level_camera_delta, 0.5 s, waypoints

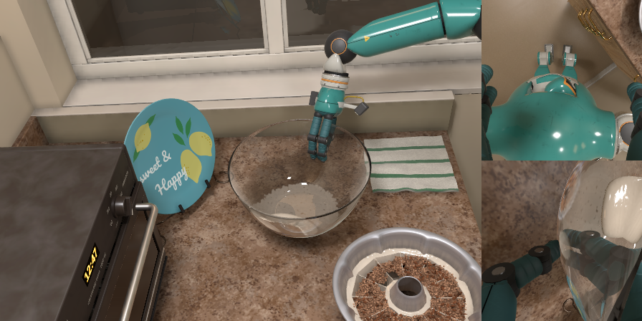R 89 771 862, -26 84 -48, -40 -55 -73, 0, tips 0 -7 144, 12 8 145, -12 7 145. L 507 482 331, 0 100 0, -64 0 77, 126, tips 0 75 145, 12 -74 147, -12 -74 147. Camera 1778, -8 66 74, 99 11 0

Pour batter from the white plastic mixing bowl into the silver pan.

R499530500497503501500t500520488i500484492m500484492 L501500500
